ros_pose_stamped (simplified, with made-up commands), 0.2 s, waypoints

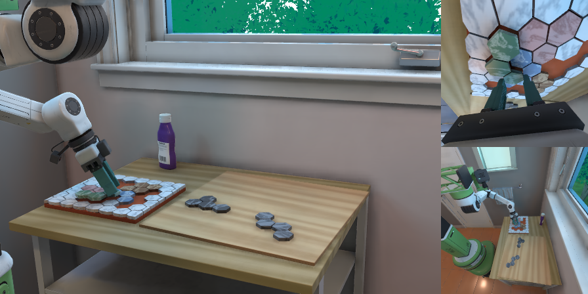R 670 103 47, 13 -43 -89, 96 30 0, 37. Base. Camera -499 -452 496, 94 22 -27, 22 -98 -2
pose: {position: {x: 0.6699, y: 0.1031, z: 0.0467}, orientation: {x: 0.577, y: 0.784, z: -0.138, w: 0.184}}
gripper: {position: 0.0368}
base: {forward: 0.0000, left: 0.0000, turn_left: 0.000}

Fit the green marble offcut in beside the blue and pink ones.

pose: {position: {x: 0.6700, y: 0.1032, z: 0.0449}, orientation: {x: 0.577, y: 0.783, z: -0.140, w: 0.186}}
gripper: {position: 0.0248}
base: {forward: 0.0000, left: -0.0001, turn_left: 0.000}
